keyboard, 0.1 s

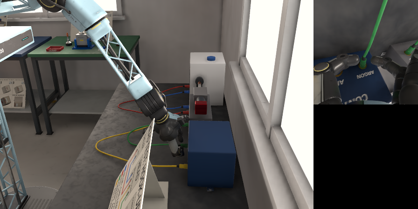R 75 696 1060, 42 86 30, 5 -35 94, 26, tips 0 -27 158, 30 122 160, 0 22 160, -30 125 156. Camera 749, -2 43 90, 100 4 0

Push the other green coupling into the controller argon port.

> x3
